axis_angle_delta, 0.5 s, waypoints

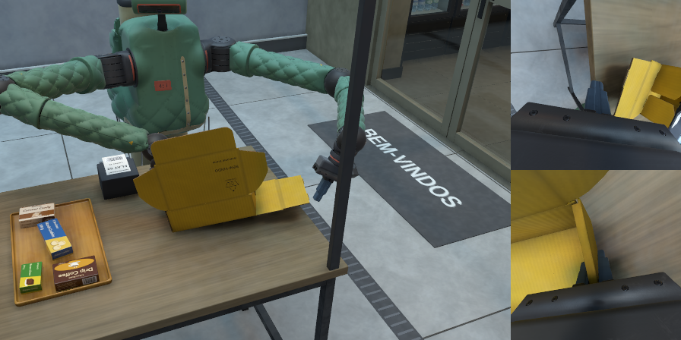R 818 -237 22, 44 3 -90, -33 -92 -20, 9. L 970 185 61, 1 -49 -87, -33 -83 46, 0. Base. Camera 2113 -613 1036, -75 38 -54, 44 90 2

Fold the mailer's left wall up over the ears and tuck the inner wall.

right position: 0.2 0.2 -0.5; rotation: -0.98 0.21 0.07 9.3; gripper: 0.0
left position: -1.9 -5.5 2.4; rotation: 0.98 -0.13 0.14 0.5
base: 0.0 0.0 0.1
